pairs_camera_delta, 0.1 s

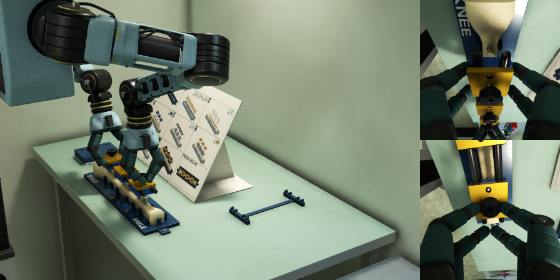R -167 93 1602, 4 95 30, 91 -16 39, 21, tips 18 -18 131, 19 19 131, -19 8 128, -19 -8 128. L -274 53 1778, 19 98 8, 85 -20 49, 47, tips 19 32 131, 19 -31 131, -19 -31 131, -19 32 131. Base. Camera 795, 0 -93 -37

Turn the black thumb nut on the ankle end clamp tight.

R: position x=-10 y=+1 z=-2 rotation rx=+0.1 ry=+32.6 rz=+12.8 grip=-14 thumb thumb_x=+0 thumb_y=+4 thumb_z=-1 index index_x=+0 index_y=-6 index_z=-2 middle middle_x=+0 middle_y=+4 middle_z=+2 ring ring_x=+0 ring_y=-5 ring_z=+2 | L: position x=+0 y=+0 z=+0 rotation rx=+0.1 ry=+0.0 rz=+0.0 grip=-16 thumb thumb_x=+0 thumb_y=-9 thumb_z=-1 index index_x=+0 index_y=+15 index_z=-3 middle middle_x=+0 middle_y=+15 middle_z=-3 ring ring_x=+0 ring_y=-14 ring_z=-3 | base forward=+0 left=+0 turn_left=+0.0
